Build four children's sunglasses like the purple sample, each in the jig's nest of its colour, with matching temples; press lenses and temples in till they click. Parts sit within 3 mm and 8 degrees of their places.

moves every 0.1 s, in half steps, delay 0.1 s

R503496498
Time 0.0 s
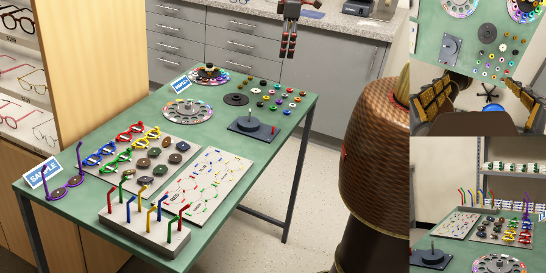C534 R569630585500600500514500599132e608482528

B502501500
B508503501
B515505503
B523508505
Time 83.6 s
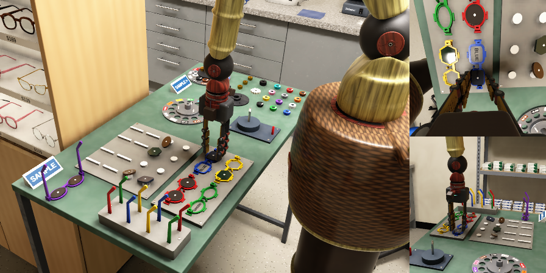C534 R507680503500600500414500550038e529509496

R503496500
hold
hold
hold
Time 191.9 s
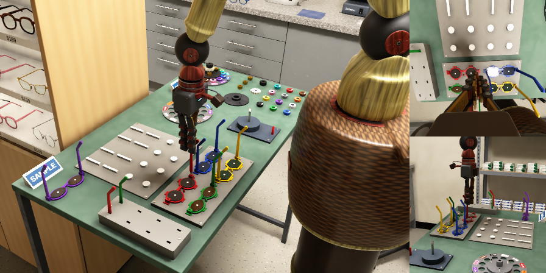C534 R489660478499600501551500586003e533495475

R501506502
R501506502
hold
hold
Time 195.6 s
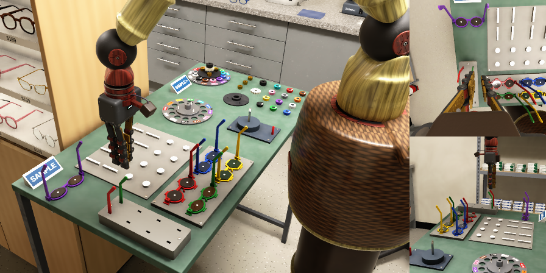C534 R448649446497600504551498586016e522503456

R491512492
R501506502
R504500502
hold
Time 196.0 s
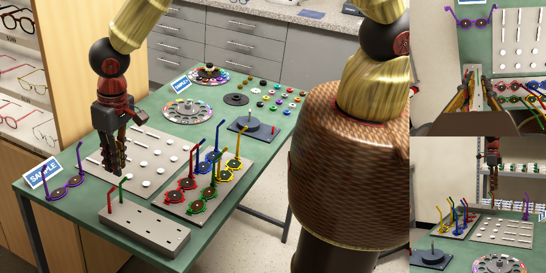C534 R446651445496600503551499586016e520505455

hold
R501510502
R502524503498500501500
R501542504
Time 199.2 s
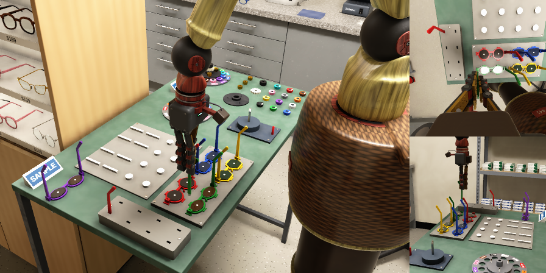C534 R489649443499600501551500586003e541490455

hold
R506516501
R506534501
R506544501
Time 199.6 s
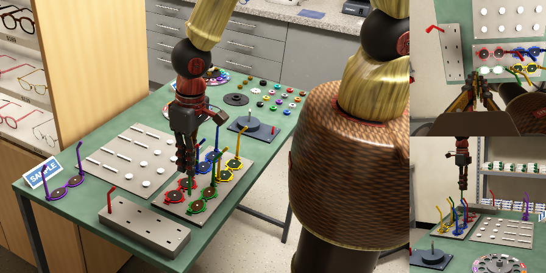C534 R490653443499600501551499586003e539492454

R500538500498500501500
R504530502
R502518503
R502510503
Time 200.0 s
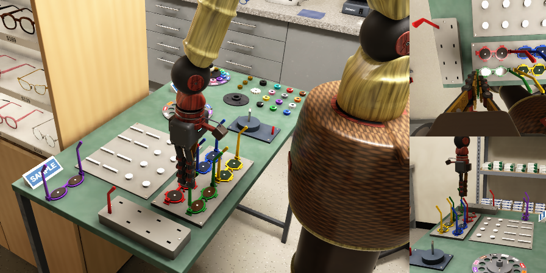C534 R489660443499600501551500586003e535496454

R501506502
R501506502
R501506502
hold
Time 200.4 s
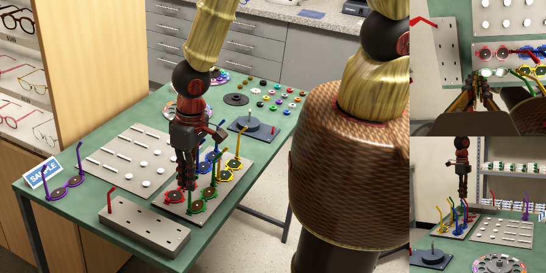C534 R489662443499600501551500586003e533498453

hold
hold
R504502502
R504508502
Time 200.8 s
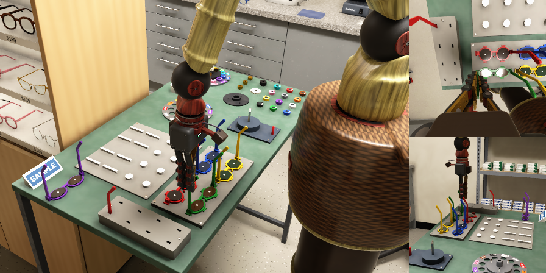C534 R489662443499600501551500586003e533498453

R503518500
R501528502
R504530502
R505530503
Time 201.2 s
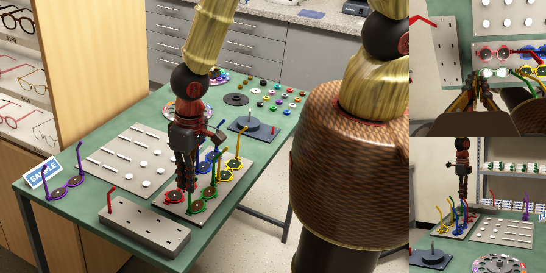C534 R489663443499600501551500586003e532499453

hold
hold
R507514505
R507502505500500503510
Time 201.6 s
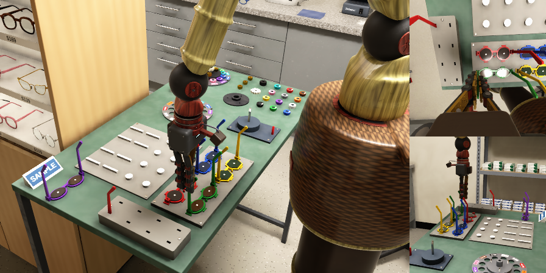C534 R489663443500600501551500586003e532499453

R507500505500500503504
R505500503
hold
hold
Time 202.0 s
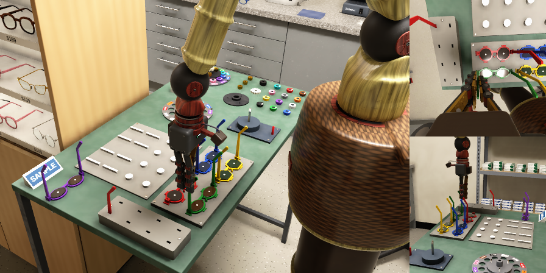C534 R489663443499600501551500586010e532499453

hold
hold
hold
hold
R503480500
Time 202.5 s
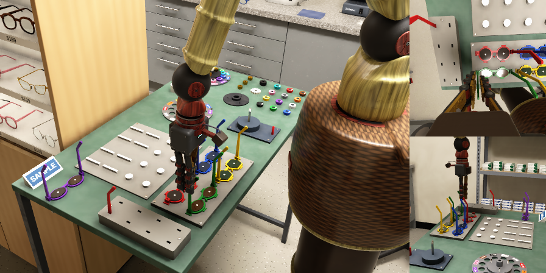C534 R489663443499600501551500586010e533499453

R503460500
R501434502
R496422501500500500506
R462434497
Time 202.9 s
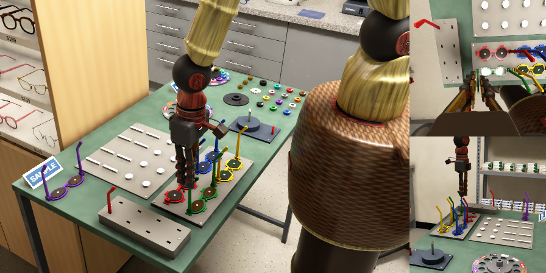C534 R489654443498600501551500586010e540491455

R426460490
R399484486502500499500
R394496485501500502500
R399500486
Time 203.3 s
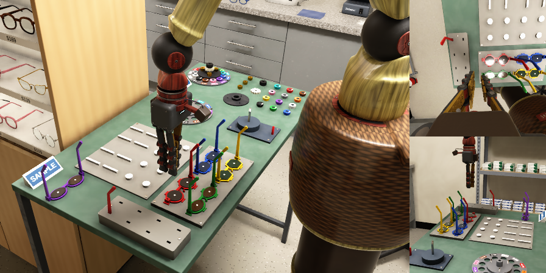C534 R473647440499600501551500586016e533495454

R402496486501500504500
R403494488
R405496486501500504500
R420506489501500504500
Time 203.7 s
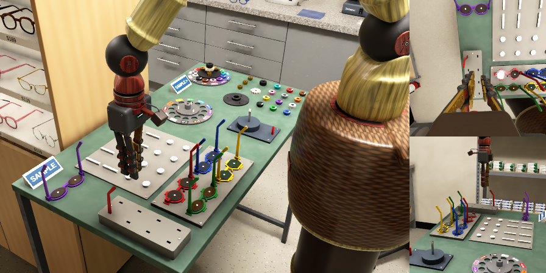C534 R452647437498600502551500586016e524503452

R441514493
R470518498502500503500
R487512500
R500506500
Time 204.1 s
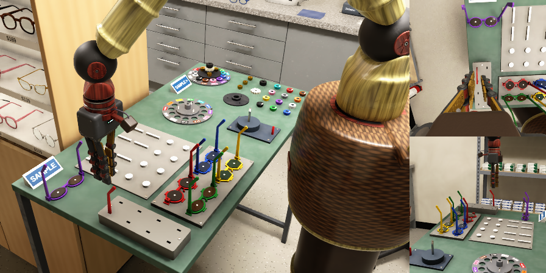C534 R441651435497600503551499586016e518509450

hold
hold
hold
R502510503
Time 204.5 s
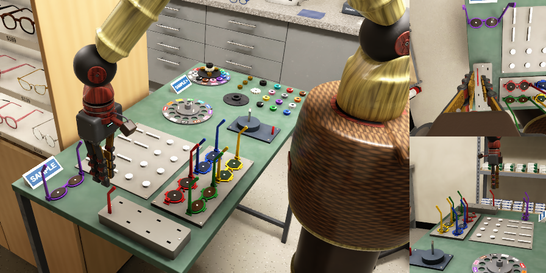C534 R441651435496600504551499586016e518509450

R502524503498500501500
R502540503
R501546504
R501544504
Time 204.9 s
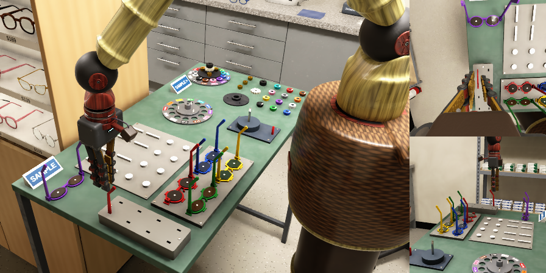C534 R441658435496600503551500586016e515514450

R502534503501500502484
R502520503
R501508502
R501500502498500501500
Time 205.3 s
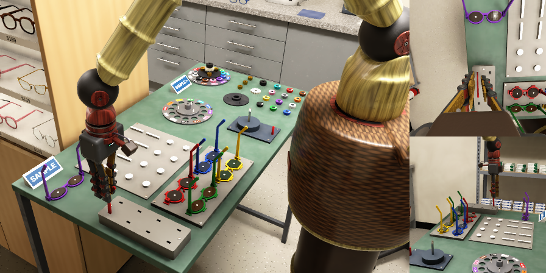C534 R440665436495600504551499586016e513518449

hold
hold
hold
hold
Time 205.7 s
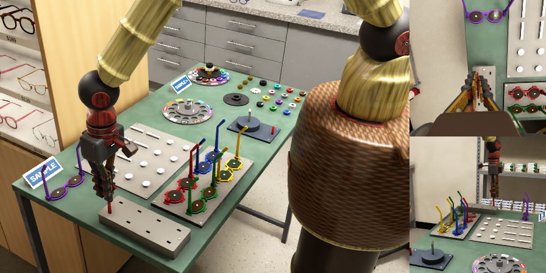C534 R440665436495600503551500586003e513518450

hold
R502480503
R502460503
R502434503
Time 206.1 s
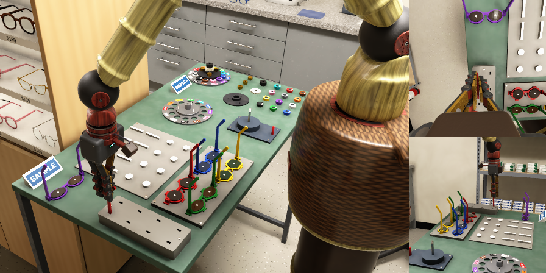C534 R440663436495600503551500586003e514515450

R511422507
R533430519
R562450533500500497500
R583474544499500496500
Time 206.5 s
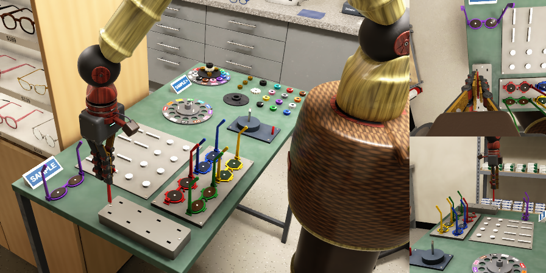C534 R444650438495600503551500586003e522504453

R590488546
R594498548498498497500
R590498546499500496500
R577500539499500496500
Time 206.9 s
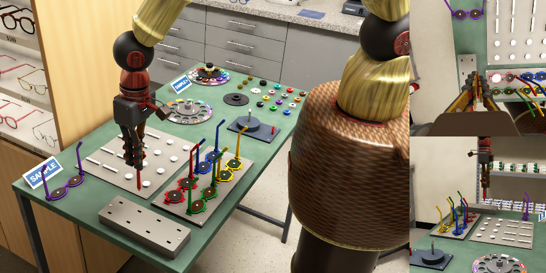C534 R463648447496600501550501587003e531496458

R559500530499500496500
R539502520
R523502513
R509500505499500498500
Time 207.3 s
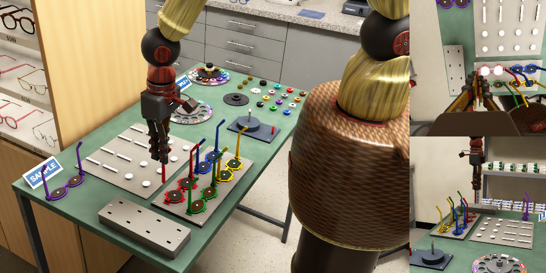C534 R473649453498600501550500586003e535494461

R505498503
hold
hold
hold
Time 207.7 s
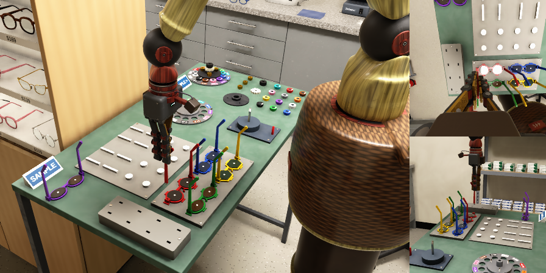C534 R474649453499600500550500586003e535494461

hold
R504516499
R507534499
R507544499
R503538500
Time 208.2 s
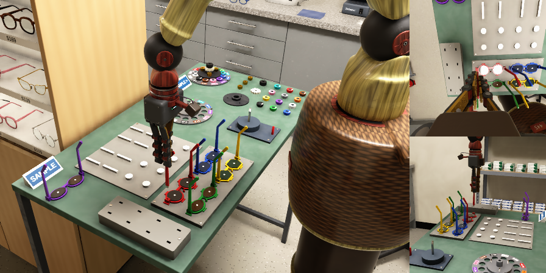C534 R475654453499600500550500586003e531497460

R501530502
R502518503
R504510502
R504506502
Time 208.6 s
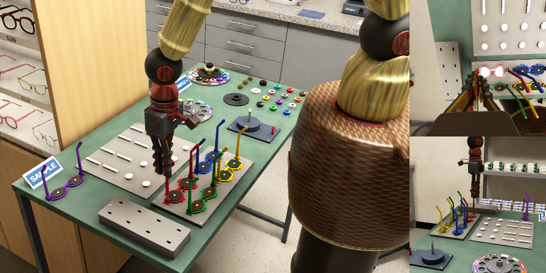C534 R474660453499600500550500586003e528501460

R502506503
R501506502
R501504502
hold
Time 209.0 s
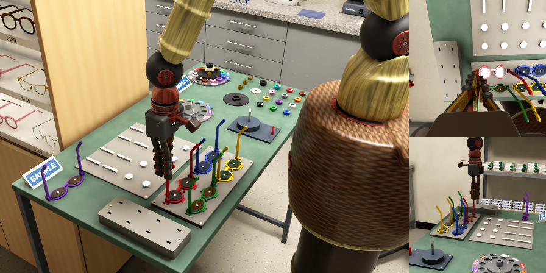C534 R474662453499600500550500586003e527502460

hold
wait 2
R502500503
R501508502
R501518502
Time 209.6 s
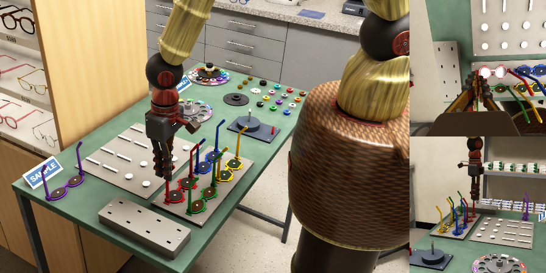C534 R474662453499600500550500586003e527502460

R504528502
R504530502
hold
hold
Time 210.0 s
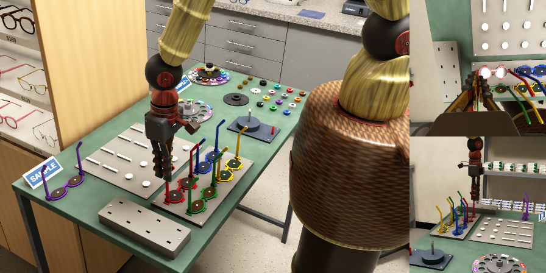C534 R474663453499600500550500586003e526503460

R505514503
R505502503501500502510
R505500503501500502504
hold
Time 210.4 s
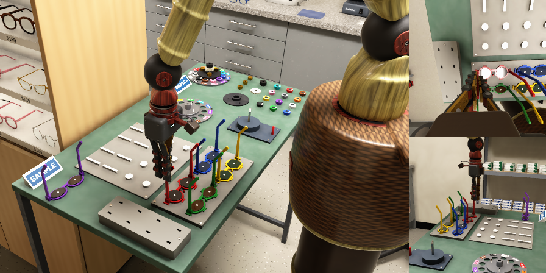C534 R474663453500600500551500586003e526503460

hold
R507498502
hold
hold
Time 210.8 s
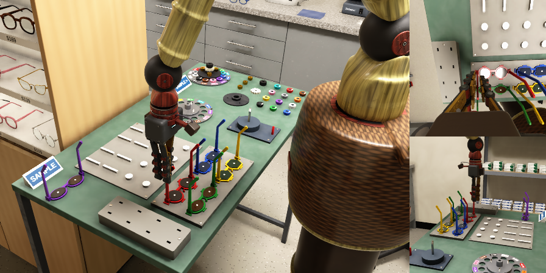C534 R474663453499600501551500586010e527502459

hold
hold
R501476502
R501452502500500500540
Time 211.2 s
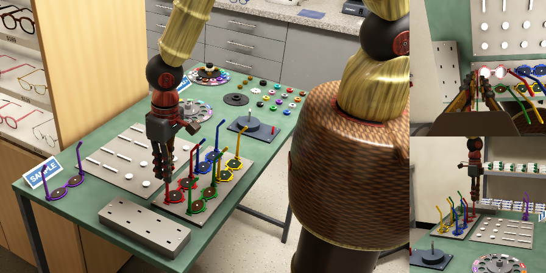C534 R475663453499600501551500586010e528502460

R501420502500500500540
R506404501500500500540
R503404500498500501540
R504422502500500500540
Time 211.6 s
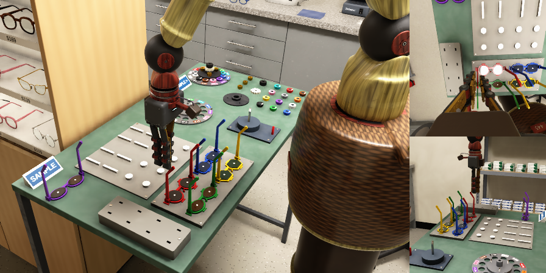C534 R475647452498600501551500586010e538491461

R501448504500500497540
R498468501500500497540
R501486502500500500535
hold
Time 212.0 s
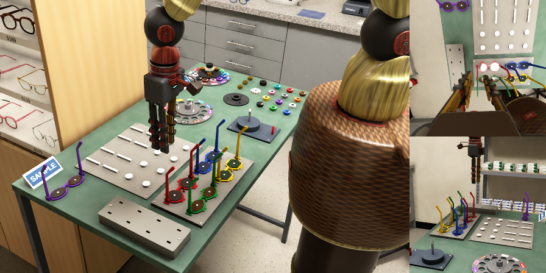C534 R475637452499600501550500586038e542487462

hold
hold
hold
hold
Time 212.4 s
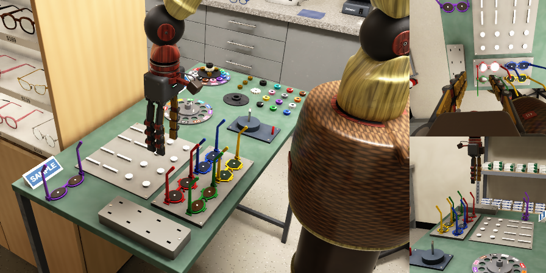C534 R475637452498600501550500586060e542487462

hold
hold
hold
hold
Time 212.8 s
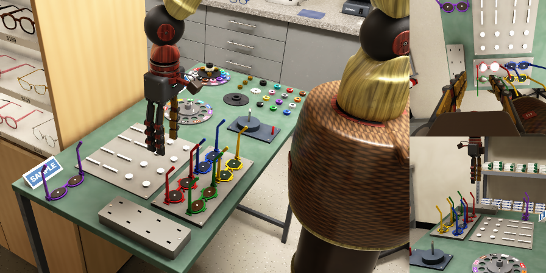C534 R475637453498600501550500586060e542487462

hold
hold
hold
hold
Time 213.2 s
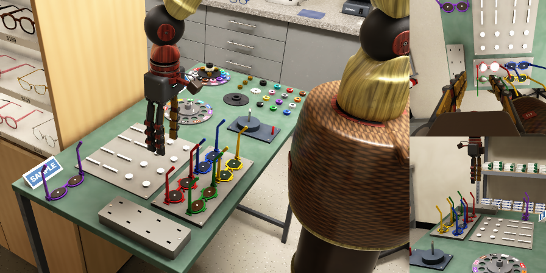C534 R475637453498600501550500586060e542487462

done
